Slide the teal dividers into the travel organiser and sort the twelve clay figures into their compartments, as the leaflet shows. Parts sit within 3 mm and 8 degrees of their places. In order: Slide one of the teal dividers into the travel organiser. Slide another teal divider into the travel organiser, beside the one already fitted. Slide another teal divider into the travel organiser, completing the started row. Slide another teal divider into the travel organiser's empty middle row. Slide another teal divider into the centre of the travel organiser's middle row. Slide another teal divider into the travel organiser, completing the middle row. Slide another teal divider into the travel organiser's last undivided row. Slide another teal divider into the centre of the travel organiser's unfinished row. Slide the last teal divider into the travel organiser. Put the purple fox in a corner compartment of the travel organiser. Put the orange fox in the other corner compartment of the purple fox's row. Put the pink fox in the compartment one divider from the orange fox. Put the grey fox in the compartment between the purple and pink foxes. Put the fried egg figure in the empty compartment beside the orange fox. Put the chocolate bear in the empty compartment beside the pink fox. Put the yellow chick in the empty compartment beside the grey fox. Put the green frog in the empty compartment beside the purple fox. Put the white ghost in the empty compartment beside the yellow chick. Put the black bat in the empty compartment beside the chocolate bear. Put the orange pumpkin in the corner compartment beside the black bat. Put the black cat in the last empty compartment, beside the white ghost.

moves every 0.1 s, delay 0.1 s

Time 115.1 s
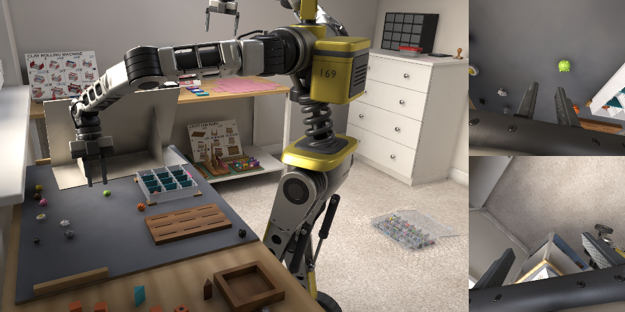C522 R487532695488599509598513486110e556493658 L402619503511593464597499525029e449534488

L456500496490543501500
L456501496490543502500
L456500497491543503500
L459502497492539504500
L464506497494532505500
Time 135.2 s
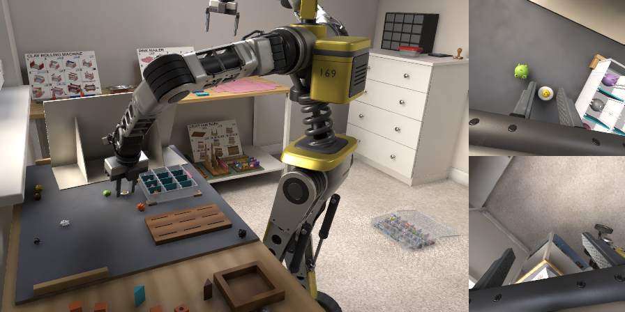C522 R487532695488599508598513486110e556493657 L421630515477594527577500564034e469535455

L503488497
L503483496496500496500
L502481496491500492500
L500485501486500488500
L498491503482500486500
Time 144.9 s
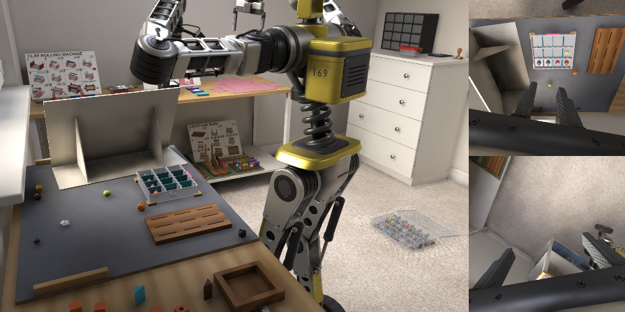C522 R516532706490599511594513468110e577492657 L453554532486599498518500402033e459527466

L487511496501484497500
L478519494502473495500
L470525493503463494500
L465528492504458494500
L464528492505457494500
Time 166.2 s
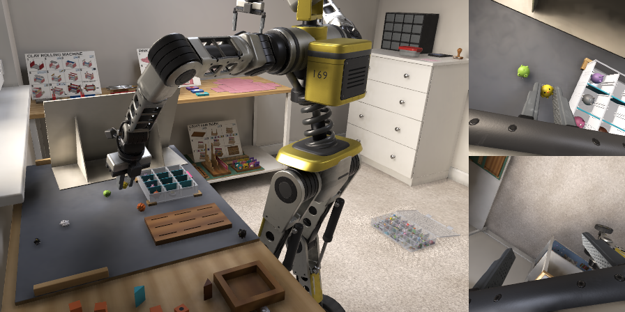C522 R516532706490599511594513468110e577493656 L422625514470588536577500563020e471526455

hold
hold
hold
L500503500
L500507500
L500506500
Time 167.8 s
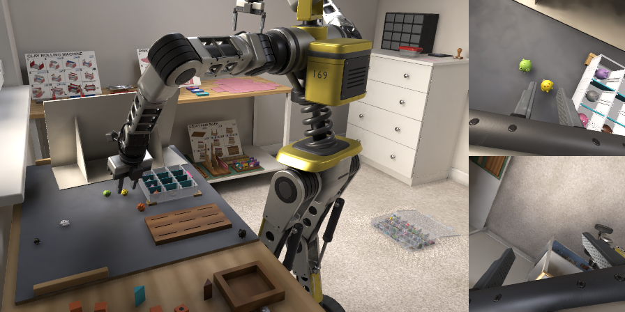C522 R516532706490599511594513468110e577493656 L423624512472591530573500568033e472525455

L495495500486480484500
L494498501486479482500
L495497502487479480500
L496496503489479479500
L497496504491479479496
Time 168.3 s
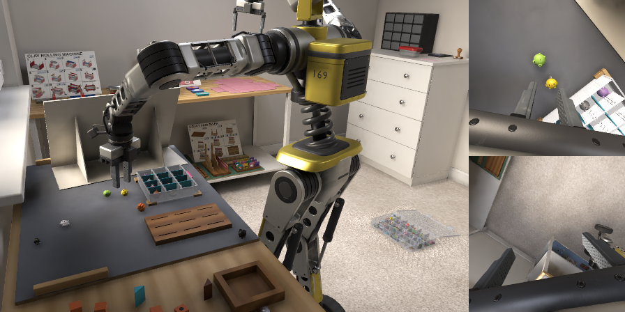C522 R516532706490599511594513468110e577493656 L421621512495600503546499589033e463530462

L498498505493479479500e478511527
L499501505494481480500e480509528
L502507503496487486500
L504511501499494493500
L503508499500498498500
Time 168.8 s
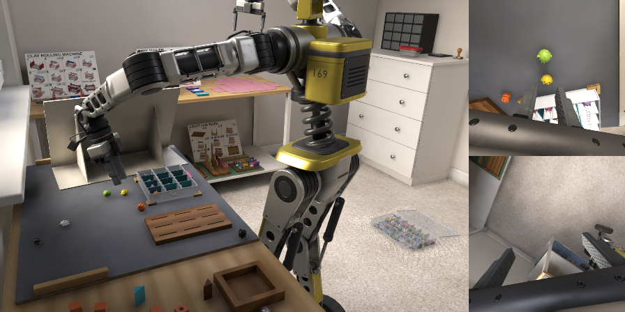C522 R516532706490599511594513468110e577493657 L421622514533594496511500599029e452537477

hold
hold
L500505499500499500500
L501509499500498500500
L502510499499498500500
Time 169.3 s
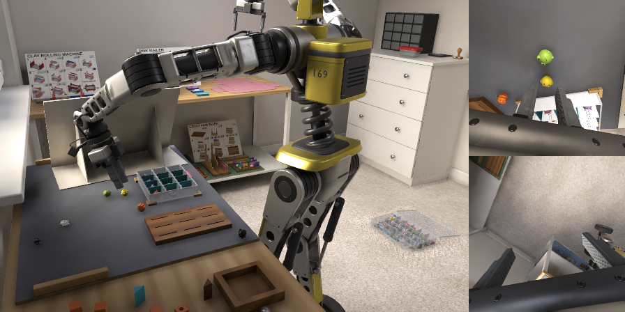C522 R516532706490599511594513468110e577493657 L421625514534594497509500600029e451537477

L502509500
L502507500
L502504500
L501502500
L500501500501500500489
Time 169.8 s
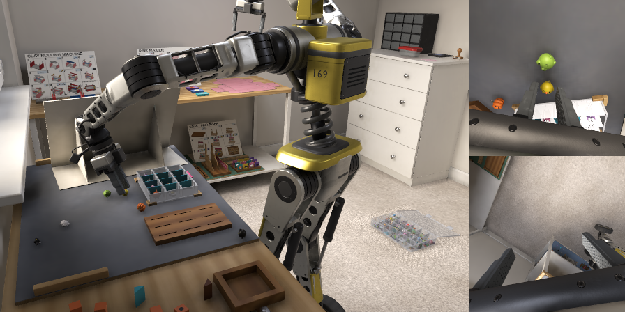C522 R516532706490599511594513468110e577493657 L422629514534594497507501600029e451538478

hold
hold
L500500500500500500497
L500499500
L498493500500500500496
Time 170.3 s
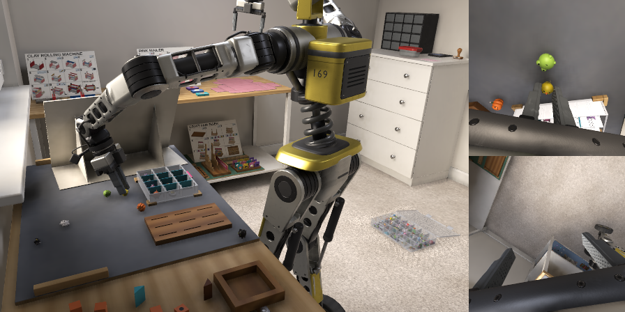C522 R516532706490599511594513468110e577493657 L422629514534594498507500600019e451538478

L495486500500500500509
L492479501
L492476502
L499479504499497500500
L508486507499494500500
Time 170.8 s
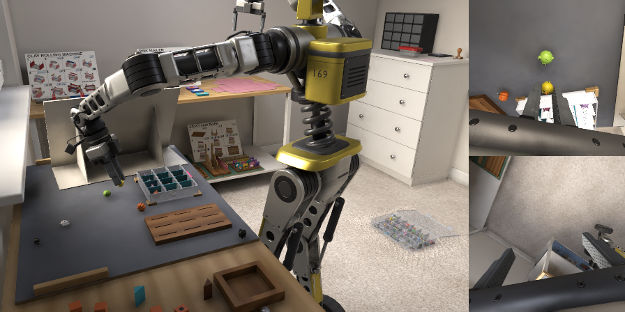C522 R516532706490599511594513468110e577493657 L419619514534594498507500600019e452536476

L522493514500489500500
L534498520501484500500
L543500524500481500500
L547500526500479500500
L543500524501480499500
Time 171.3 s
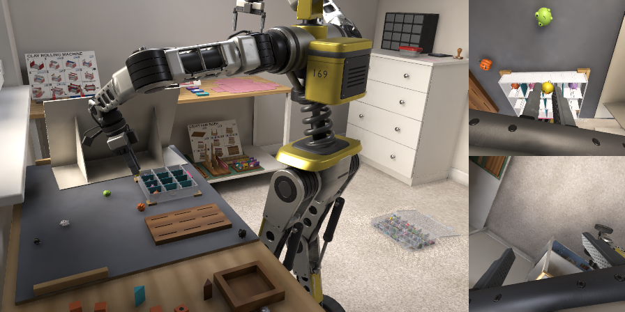C522 R516532706490599511594513468110e577493657 L436616524533594506479501598019e457533468

L534502519501484499500
L521506512500490500500
L510509506500495500500
L504506502
L501502500
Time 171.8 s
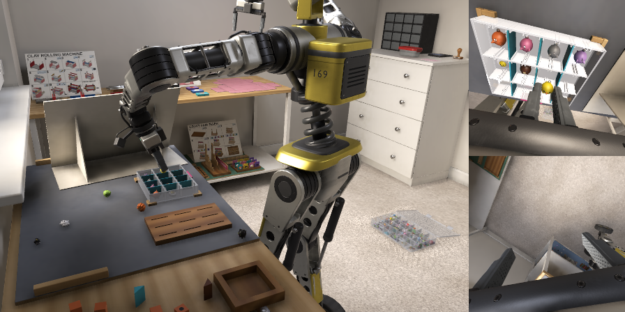C522 R516532706490599511594513468110e577493657 L449619532531594514459500591019e458532467

hold
hold
L500504499
L500508498500499500500
L500512499
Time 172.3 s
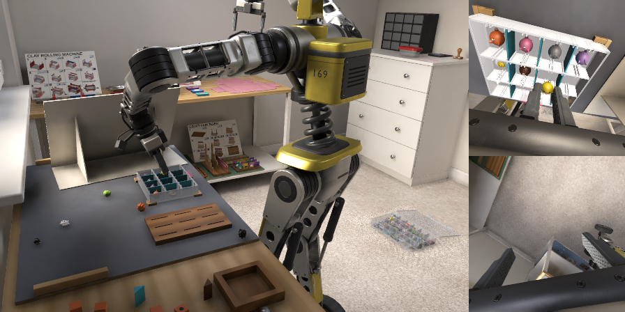C522 R516532706490599511594513468110e577493657 L449620532531594514459500591019e458533467

L499514500
L499513500
L500510500
L500506500
L500503500
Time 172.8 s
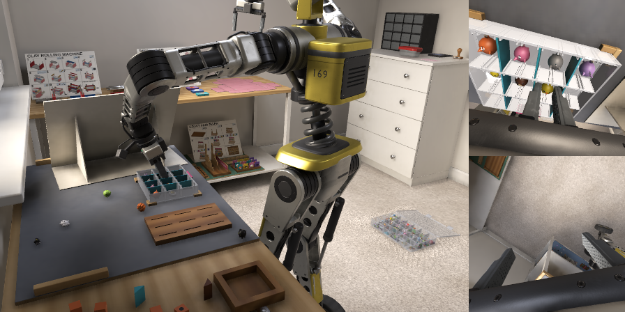C522 R516532706490599511594513468110e577493657 L449627532531594514458500591019e456535469

hold
hold
hold
hold
L500500500500500500510
L500500500500500500503
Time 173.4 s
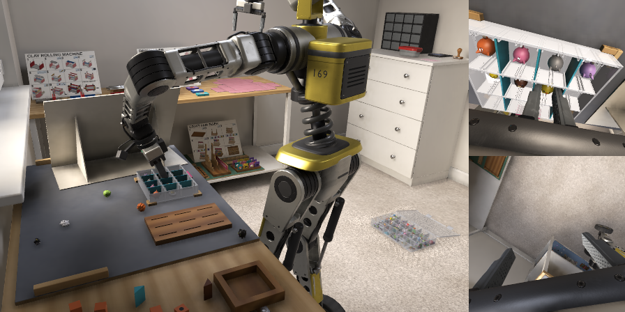C522 R516532706490599511594513468110e577493657 L449627532531594514458500591020e456535470

hold
hold
hold
hold
L500500500500500500497
hold
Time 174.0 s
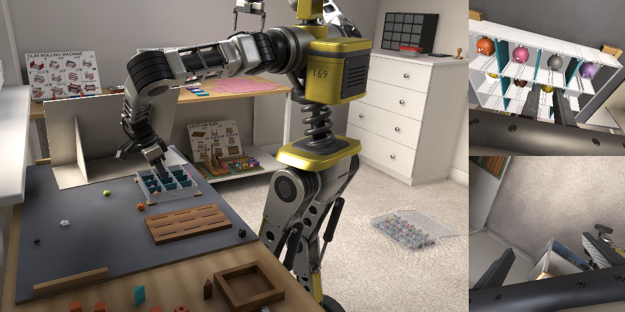C522 R516532706490599511594513468110e577493657 L449627532531594514458500591018e456535470

hold
hold
hold
L500492500
L499484499500501500500
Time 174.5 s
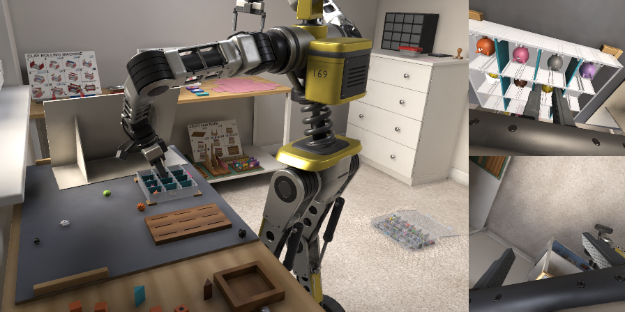C522 R516532706490599511594513468110e577493657 L449627532531594514458500591018e457534469

L495480496500504502500
L490481493499509504500
L481489487497519509500
L472498483497528514510
L467501480498532516500
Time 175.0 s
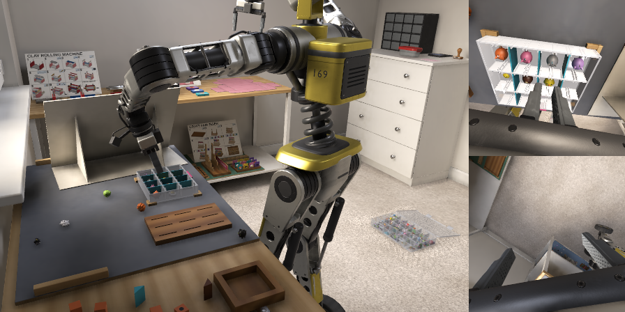C522 R516532706490599511594513468110e577493657 L442618527523597506479499598020e459532467

L465501479500533517500
L465501480502534517500
L466501481504534516500
Re501500500 L466501483507533515500e515495486
L468501484509533515500
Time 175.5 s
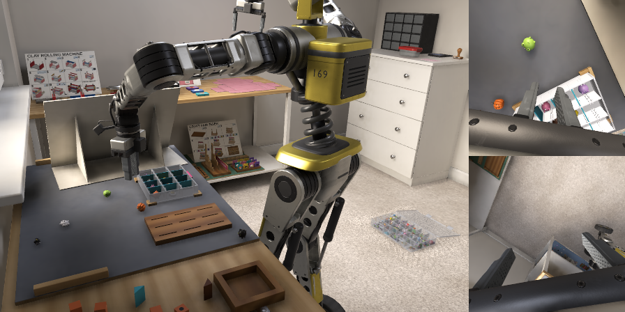C522 R516532706490599511594513468110e577493657 L423619516493600504542499591028e464529461

L470502487509531513500
L476506489508526510500
L483509496506516506500
L491512500502507503500
L497508502
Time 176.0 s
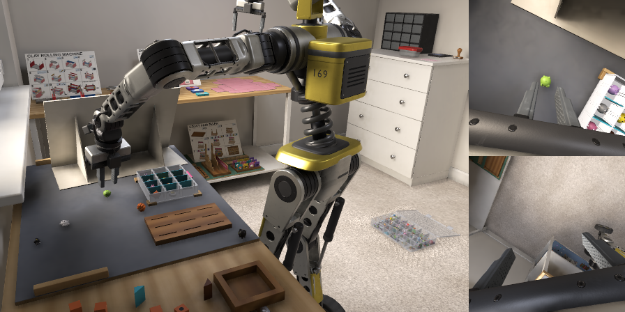C522 R516532706490599511594513468110e577493657 L410622511481595524578500563028e466529460

L500503500500501500500
hold
L500500500
L500501501500499500500
L499505502500498500500
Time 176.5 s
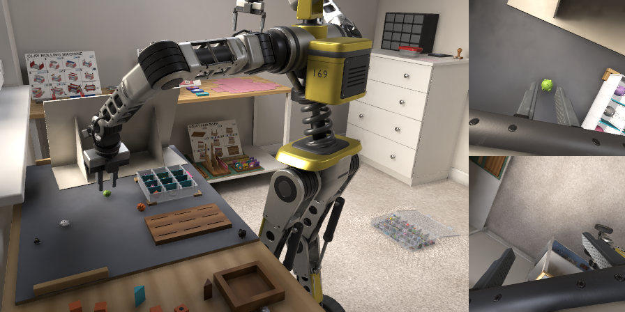C522 R516532706490599511594513468110e577493657 L410624511481595524578500562028e465529460

L499509503500497500500
L499509503500497500500
L499507502
L499504501
L500502500500500500483
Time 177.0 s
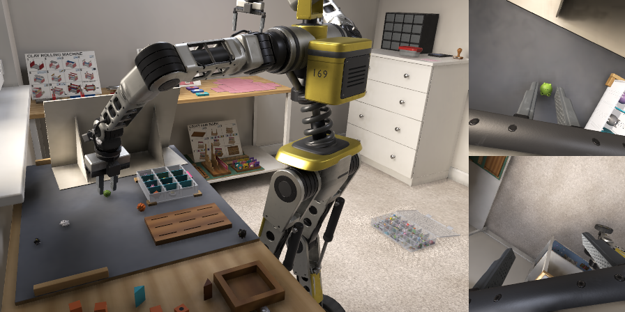C522 R516532706490599511594513468110e577493657 L409627512480595524576500565028e463530462

hold
hold
hold
L500499499
L501493498500500500493
L503486497500500500504
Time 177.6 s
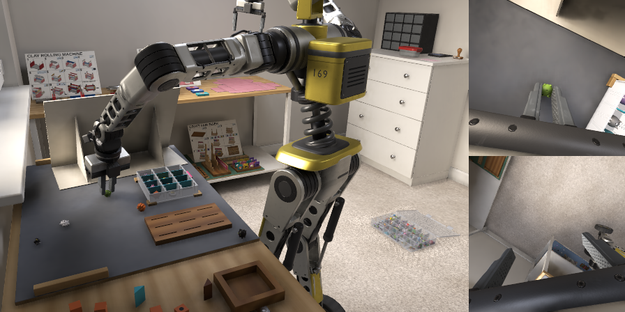C522 R516532706490599511594513468110e577493657 L410628512480595523576500565017e464530462

L505478496500501500500
L507475496500503500500
L511481503500512500500
L515489511500522500500
L520495520500531500500
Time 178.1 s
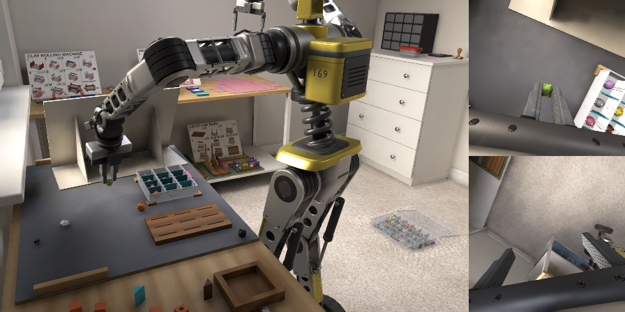C522 R516532706490599511594513468110e577493657 L414617512483595526584500554017e469527457

L524498525500538500500
L526500527500541500500
L526500526500542499500
L526500526500542499500
L526500525500542500500
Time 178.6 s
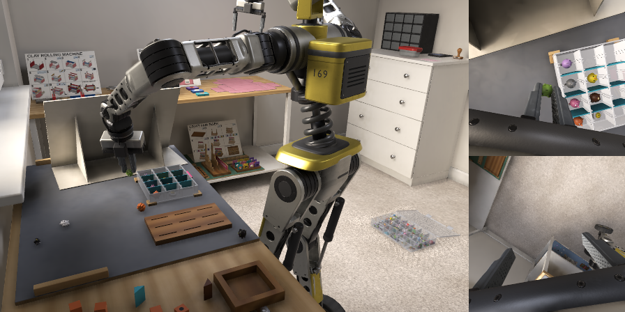C522 R516532706490599511594513468110e577493657 L427616525505595530599500483017e464529461

L526500525500542500500
L525499524500542500500
L524500523500540500500
L522502520500536500500
L515506513501524500500
